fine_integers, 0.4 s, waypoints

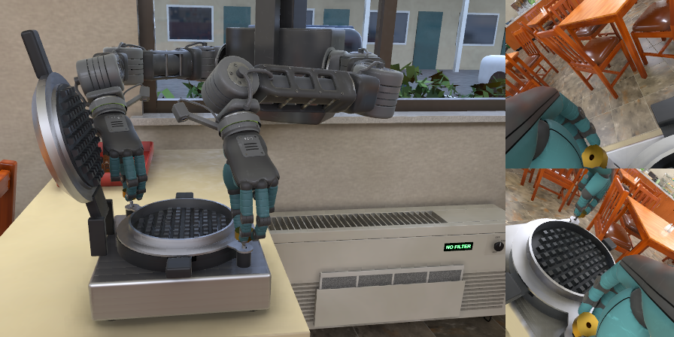R 695 15 979, 1 1 -100, 55 84 1, 21, tips 15 28 124, 24 64 125, 7 65 125, -10 43 55. L 741 273 980, 0 0 -100, -63 -77 0, 22, tips 15 -29 124, 24 -65 125, 6 -66 125, -11 -43 56. Base. Camera 1284 560 1261, -85 -43 -29, -46 89 2
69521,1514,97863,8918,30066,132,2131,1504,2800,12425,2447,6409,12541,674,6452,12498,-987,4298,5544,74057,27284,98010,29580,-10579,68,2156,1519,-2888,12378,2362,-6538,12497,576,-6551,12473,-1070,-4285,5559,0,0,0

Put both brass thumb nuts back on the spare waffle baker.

69611,1497,96849,9049,30027,132,647,1750,4940,11771,2194,5277,12197,629,5488,12133,-984,4278,5580,74049,27233,97120,29531,-10743,51,683,1733,-4837,11744,2227,-5532,12208,559,-5691,12123,-1072,-4288,5551,4,-6,-1
